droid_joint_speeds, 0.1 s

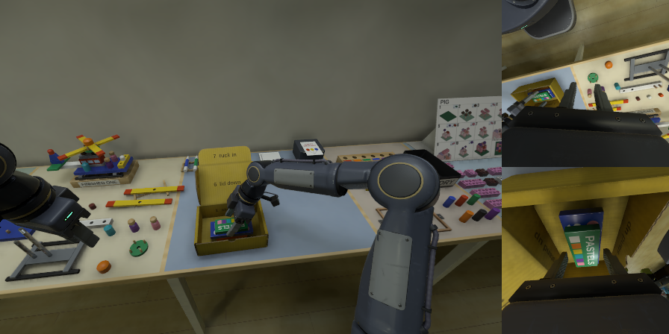R joints 3 42 32 91 -18 51 -59, 486 10 51, -2 45 -89, -100 -3 0, 68. L joints -88 -32 -51 100 -43 103 13, 335 299 245, 15 -6 -99, 33 94 -1, 34. Torso joints 347. Base. Camera 58 -9 614, 78 -9 -62, -11 -99 0

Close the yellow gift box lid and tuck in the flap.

[-0.03, -0.33, 0.13, -0.09, 0.16, 0.38, 0.05, 0.38, 0.01, -0.01, 0.02, 0.01, 0.00, 0.00, 0.01, 0.69, 0.001, 0.000, 0.000, 0.00]
